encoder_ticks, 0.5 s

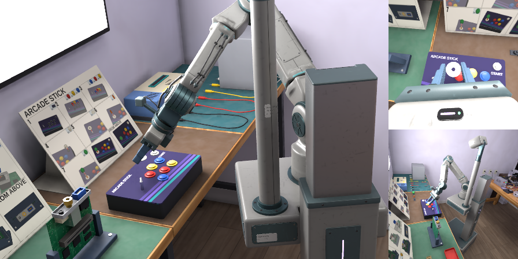R joints -19 46 76 132 -112 44 -87, 164 491 132, 15 61 -78, 97 -23 1, 37. Torso joints 495. Base. Camera -1238 284 867, 90 3 -43, -1 -100 -9
1834,2576,2907,3549,775,2543,1063,37,495,0,0,2048

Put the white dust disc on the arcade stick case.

1732,2597,2899,3577,737,2599,1138,31,495,0,0,2048
